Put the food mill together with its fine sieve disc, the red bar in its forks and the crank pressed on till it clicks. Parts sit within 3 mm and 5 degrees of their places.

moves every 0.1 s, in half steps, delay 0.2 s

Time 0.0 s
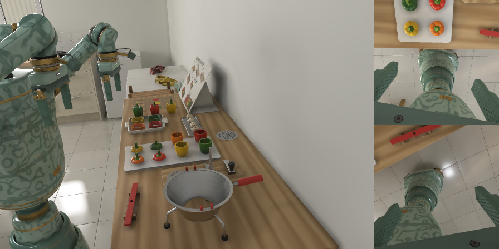C524 R410570434499600500495500400110e379543375 L427581516500600499495499400110e402532583

hold
B501500499
B504499495
R500500500 L500500500 B507497490
B511495485
B514494481
B517493476
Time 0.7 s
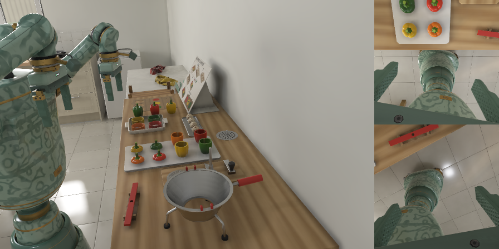C524 R411570431499600500492500400110e379543373 L430581512500600499493499400110e407533580

B520492472
B522492469
B524491467
B526489464
B527489463
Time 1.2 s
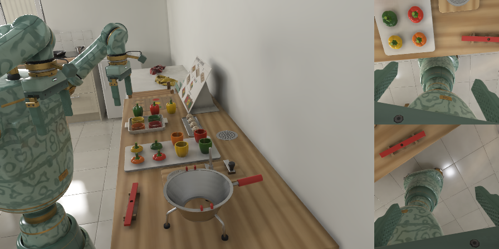C524 R415570418499600500482500402110e376543363 L442581496500600499482499402110e426533566

B527489462
B528489462
B527489463
B526489464
B525490465
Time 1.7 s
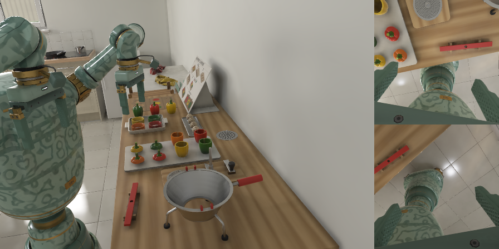C524 R417570397499600500467500406110e371543350 L457581471500600499468499405110e449533545

B523491469
R498498502 B520492472
B518492475
B515494479
B512496484
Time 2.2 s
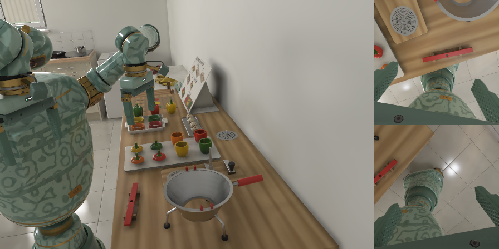C524 R417570384499600500458500409110e366543341 L463581453500600500458499409110e465533525

B508497489
L498498504 B505498494
hold
hold
hold
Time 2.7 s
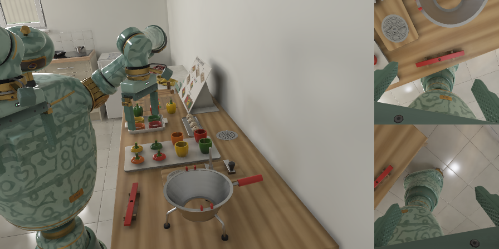C524 R417570379499600500454500411110e364543338 L465581446500600500455500411110e470532518

hold
hold
L503512508500496500500
L505530520500492500492
L512554535500486500500
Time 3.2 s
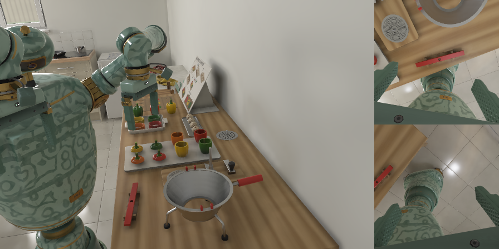C524 R416570379500600500455500411110e364543338 L466583447500600499457499410110e470533519

L519572545500482500490
L519582551500478500500
L520584553500478500494
L520584553500478500500
L520584553500478500494
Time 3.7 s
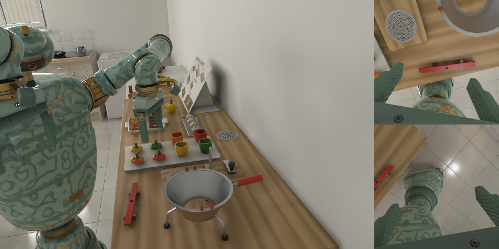C524 R417570379500600500455500411110e364543338 L470601458500600500472499404089e474543530

L520584553500478500500
L520584553500476500493
L519584551500476500500
L519584551502478498495
L517576547502480498500
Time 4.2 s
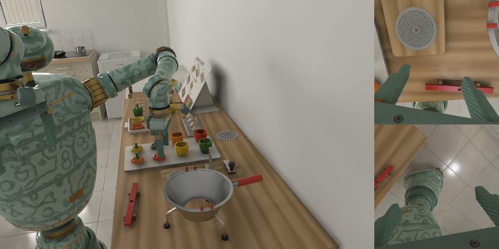C524 R417570379500600500455500411110e364543338 L476626473499600499495499400071e476557543

L515566541500482500500
L510548529500488500500
L507528518500494498500
L503512508
L500502502500498500500
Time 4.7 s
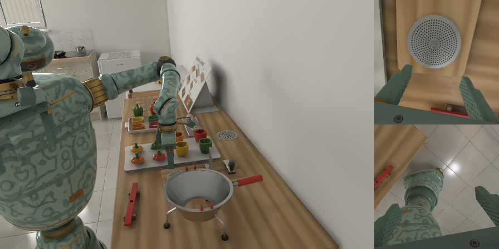C524 R417570379500600500455500411110e364543338 L479639481500600500506500400071e475566551

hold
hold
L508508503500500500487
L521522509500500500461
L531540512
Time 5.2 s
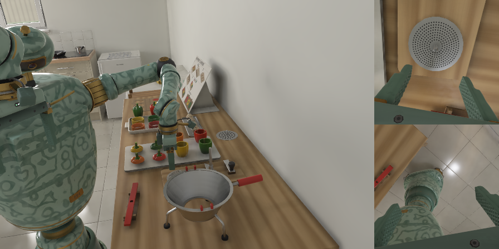C524 R416570379500600500455500411110e364543338 L481641482500600500507500400054e475567551

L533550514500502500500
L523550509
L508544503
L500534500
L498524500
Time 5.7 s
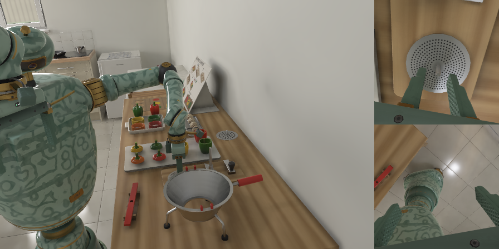C524 R417570379500600500455500411110e364543338 L486653484499600500506500400032e475573551

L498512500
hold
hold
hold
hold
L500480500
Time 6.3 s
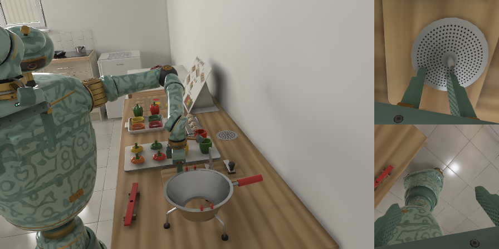C524 R417570379500600500455500411110e364543338 L486656484500600500506500400032e476575550

L504462500
L526458492
L543466485
L537498486500498500500
L518532493
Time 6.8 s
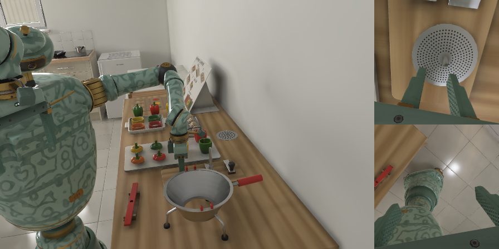C524 R417570379500600500455500411110e364543338 L492648482500600500506500400032e476571549

L504542500
L500530500
L500516500
hold
hold
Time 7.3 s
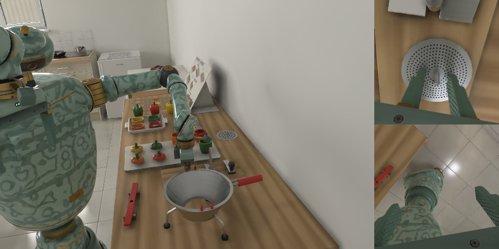C524 R417570379499600500455500411110e364543338 L493656482500600500507500400032e477575547

L498498500
L498498500500500500468
hold
hold
hold
L500496500
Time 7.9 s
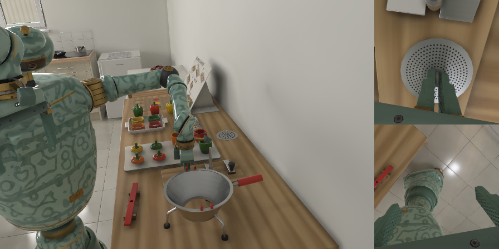C524 R417570379499600500455500411110e364543338 L493656482500600500507500400007e477575547

L500482500
L500462500500502500500
L500432498500504500500
L500408494500506500500
L501396484500508500500
L502398474500508500500
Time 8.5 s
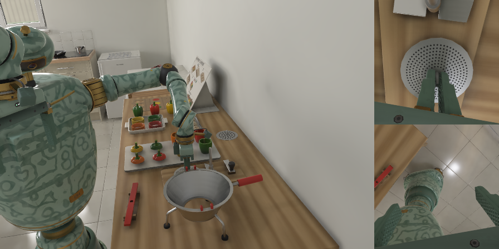C524 R417570379499600500455500411110e364543338 L493643481500600500504500400007e476569549

L507406457502508500500
L508416439502508500500
L511438419500508500500
L512458407500508500500
L514480401500508500500
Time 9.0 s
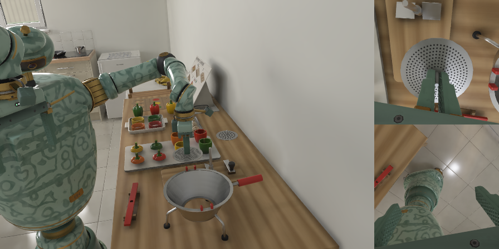C524 R417570379499600500455500411110e364543338 L495621470500600500498500400007e478557537

L515496397498508498500
L515508395498508498500
L513514399498508498500
L512514407498506500500
L513512417498506498500
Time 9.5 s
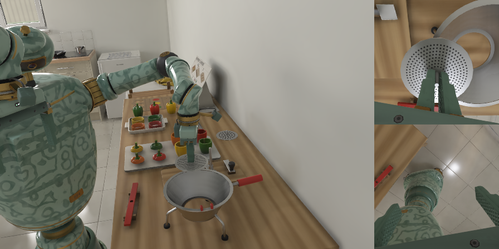C524 R417570379499600500455500411110e364543338 L499618443500600500490500400007e481557510

L510506441500504498500
L506502464500504498500
hold
L500500498
hold
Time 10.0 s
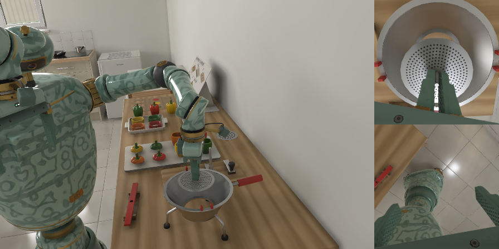C524 R417570379499600500455500411110e364543338 L501620427500600500486500401007e480560495

hold
L502516502
L504536504500500502500
L504562506498500502500
L502576504
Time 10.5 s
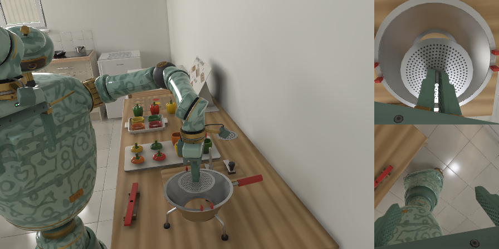C524 R416570379500600500455500411110e364543338 L502624427500600500486500401007e480562495

L500574504
L500562502500500500500
L500544500
L498530500
L498522500
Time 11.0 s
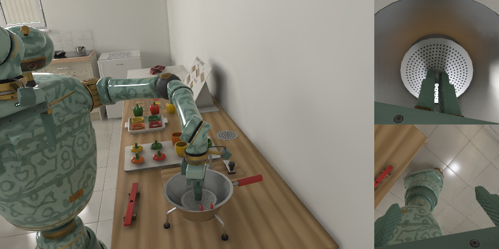C524 R417570379499600500455500411110e364543338 L502642428499600500486500401007e482572495

L498518500
hold
L498502502
hold
hold
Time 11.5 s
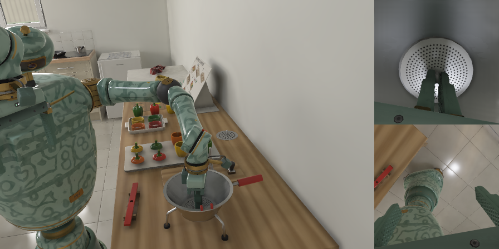C524 R417570379500600500455500411110e364543338 L502646428499600500486500401007e482575495

L500502500500500500513
hold
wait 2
L498496502
L498482502
L500462502500500500504
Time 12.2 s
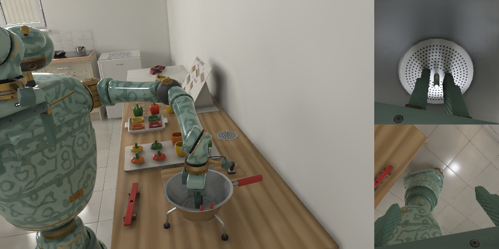C524 R417570379499600500455500411110e364543338 L502646428499600500486500401020e482575495

L500434506500502500500
L501414514500504500509e497444520
L503414540500506500500
L504426566500508500507
L506446586500508500500
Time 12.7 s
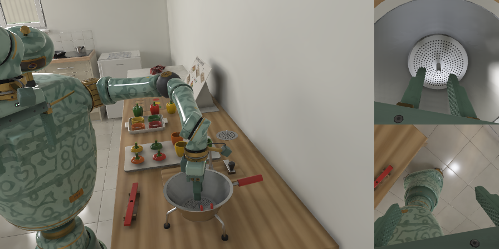C524 R416570379500600500455500411110e364543338 L503629431500600499483499401033e482564500

L506462598502508500508
L505476602502508502500
L505486604502510502507
L507494606500510500500
L507498606500508500508
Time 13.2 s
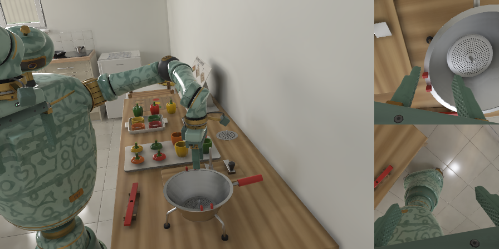C524 R417570379499600500455500411110e364543338 L504619456500600499475499403055e481559524

L507502608502508500500
L507504604502508500506
L506506596502508500500
L506508584502508500500
L504508562
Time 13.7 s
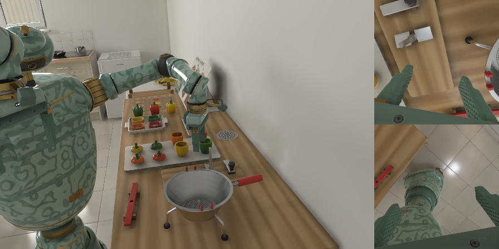C524 R417570379499600500455500411110e364543338 L506620480500600499469499405069e475563548

L501506538502502502500
L501502518
L500500504500502500500
hold
hold
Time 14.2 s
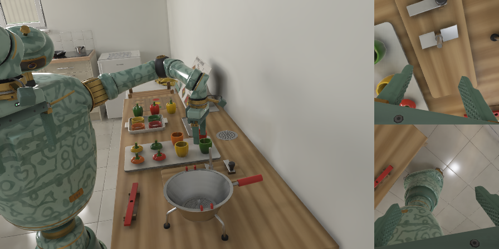C524 R417570379499600500455500411110e364543338 L507621492500600500465500406069e472565555

L508512499500500500493
L520528495500500500473
L533548490
L543564485502500500491
L533566488
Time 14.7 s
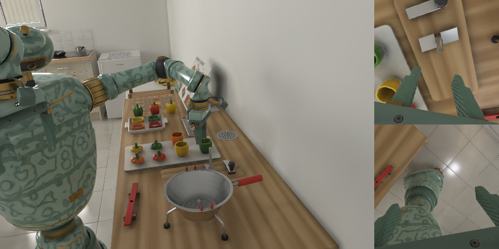C524 R416570379500600500455500411110e364543338 L509625491500600500465500406042e474568553

L518558493
L506542498
L502528500
L500514500
hold
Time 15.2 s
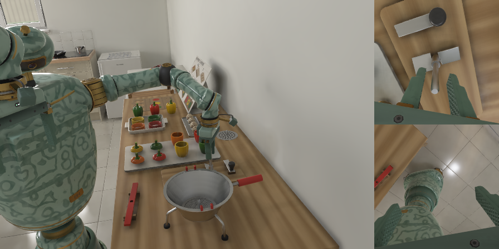C524 R417570379500600500455500411110e364543338 L516640489500600501465501406033e477573548

hold
hold
hold
L498498500500498500468
hold
hold
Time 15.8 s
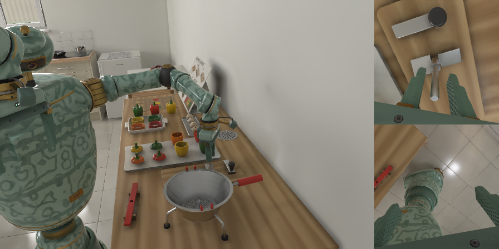C524 R417570379499600500455500411110e364543338 L516641489500600501466501406021e477574548

hold
L500496500
L500480500
L500456500
L498424498500504500500
L497400490500508500500
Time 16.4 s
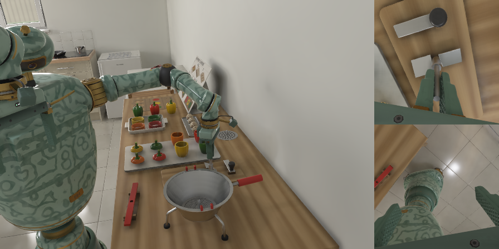C524 R417570379499600500455500411110e364543338 L516637489500600501466501406009e476572548

L492396468500512500500
L488402445500516500500
L483416425500518500500
L480428413500518500500
L478442405500518500500e511458423
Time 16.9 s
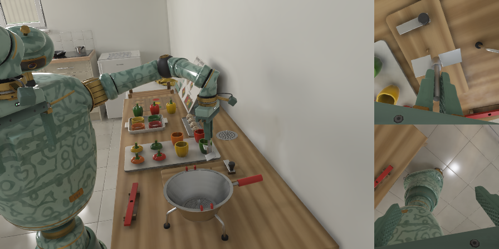C524 R417570379499600500455500411110e364543338 L513612479500600500455500411009e478561541

L477454399500520500500e508464415
L477468395500520500500e506476411
L477480391498518500500e504486408
L475500389498518500500
L475516393498518498500
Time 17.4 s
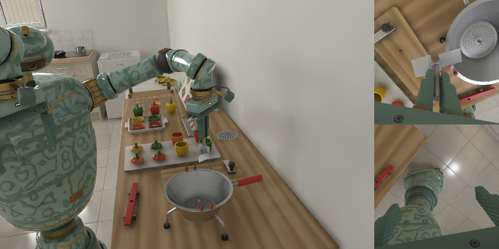C524 R417570379499600500455500411110e364543338 L508601452499600501440500420009e480552518

L478534407498518498500
L483546423498516500500
L489544449500512500500
L494530470
L497514488498502498500
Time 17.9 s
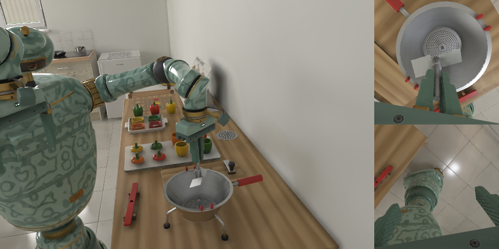C524 R417570379499600500455500411110e364543338 L503610429500600501429500430009e480558497

hold
hold
hold
L498512502500500502500
L498528504
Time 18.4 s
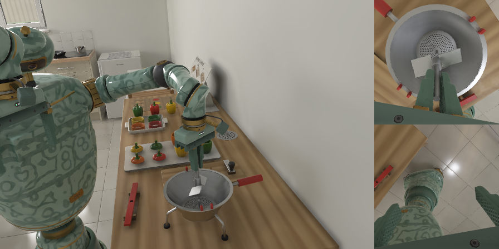C524 R417570379499600500455500411110e364543338 L503612427500600500428500430009e480559496

L500538504500500502500
L500540502
L498538500
L498536500
L498534502
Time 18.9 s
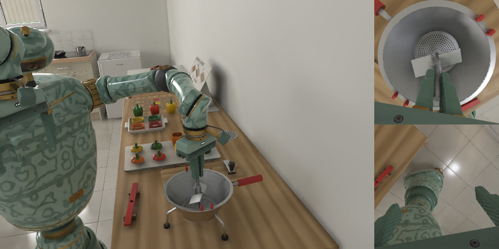C524 R417570379499600500455500411110e364543338 L503622428499600500428499430009e481564497

L498532502
L498530502
L498526502
L498514502
hold
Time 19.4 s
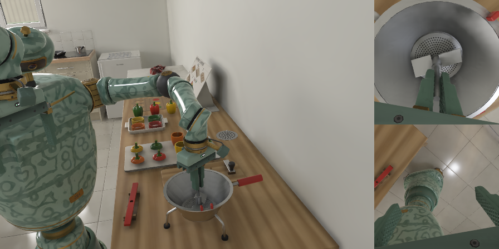C524 R417570379499600500455500411110e364543338 L502630428499600500428499430009e482569497

hold
hold
L498500500500500500513
hold
L500500502
L500500502
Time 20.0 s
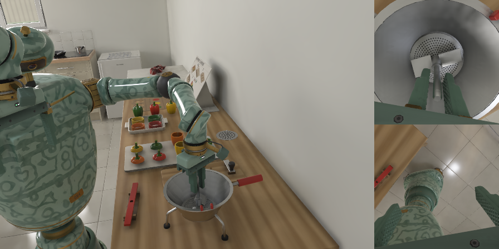C524 R417570379499600500455500411110e364543338 L502631428499600500428499430022e482570497

L500490500
L500474500
L498446500500502500500
L498418500
L480416507500510500507
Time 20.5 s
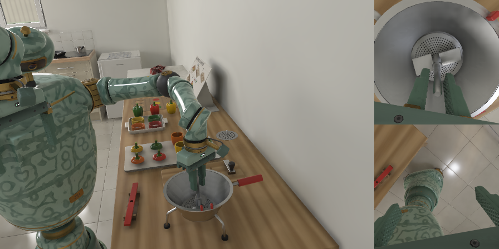C524 R417570379499600500455500411110e364543338 L502625428499600500428499431022e482567497

L449438519500522500500
L424474529500530500506
L410508534500532500500
L406530536500532500506
L406540536502532502500
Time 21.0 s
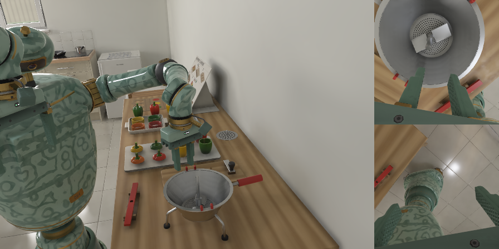C524 R417570379499600500455500411110e364543338 L489613433500600499416500446035e481559505

L408544534502534502506
L408548534500534502500
L408550534500532502506
L408548536500532502500
L412544532500532500505
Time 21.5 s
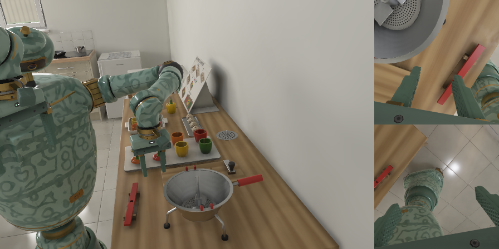C524 R417570379499600500455500411110e364543338 L465625442500600500404500473053e483564511

L418538529500528500500
L435528524500522500500
L457516517500516502500
L477508510
L490502505
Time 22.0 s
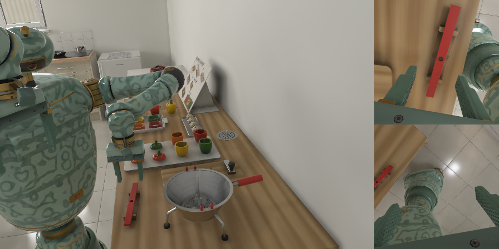C524 R416570379499600500455500411110e364543338 L446634449500600499400500495058e484569510

hold
hold
L501516490500500500495
L503536480500500500481
L502560468
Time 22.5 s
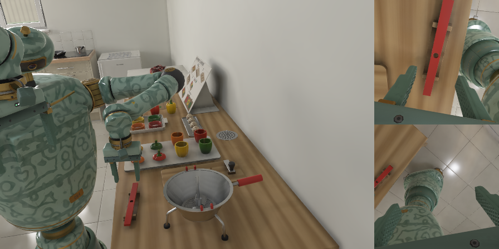C524 R416570379500600500455500411110e364543338 L445635449500600499400500496058e484570509

L503576462498500498497
L502574472e497568480
L501560488496498500500e496558496
L500544498
L498532502
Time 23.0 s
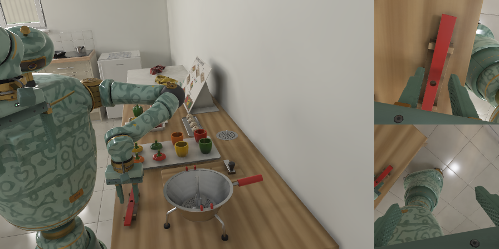C524 R417570379500600500455500411110e364543338 L446654442500600499400500496036e483584502

L500516500
hold
hold
hold
hold
L498500500500500500475
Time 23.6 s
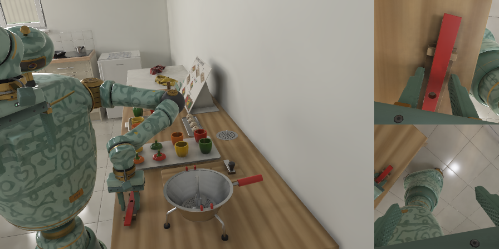C524 R417570379500600500455500411110e364543338 L446657442500600498400500496036e483587503

hold
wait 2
L500496502
L500480502500500500491
L502460500
L510432495502498500500
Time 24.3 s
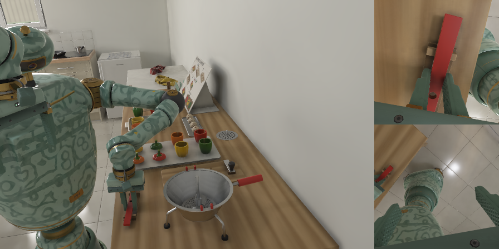C524 R417570379499600500455500411110e364543338 L446656442500600498400500496019e483586503

L521410491502496500500
L539406481502494500500
L556414474502494500500
L570422469500494500500
L576430465500492500500e496468498
